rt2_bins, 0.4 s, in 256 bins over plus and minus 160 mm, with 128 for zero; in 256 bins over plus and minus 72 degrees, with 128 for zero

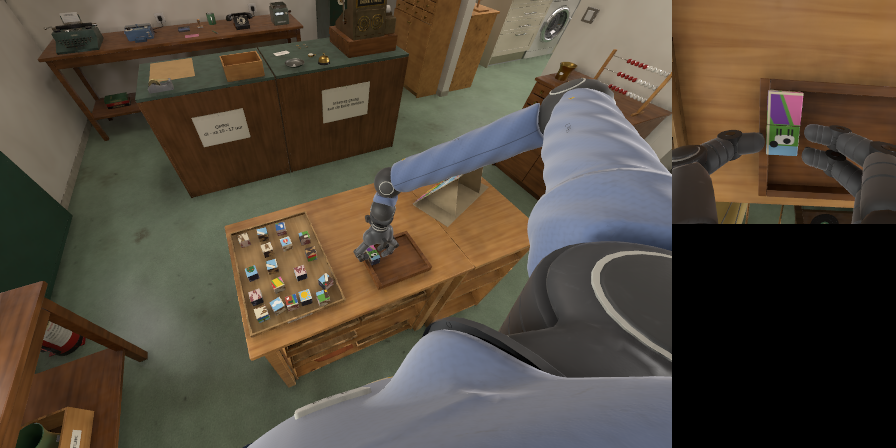R 578 -451 54, 0 0 -100, -11 -99 0, 45, tips 0 -34 159, 15 33 161, -15 33 161. Base. Head -28 50. Camera 124 -45 959, 56 -30 -77, -47 -88 0

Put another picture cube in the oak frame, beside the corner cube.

0 129 129 150 128 128 128 180 128 128 128 128 128 127 128 128 128 128 128 128 128 128
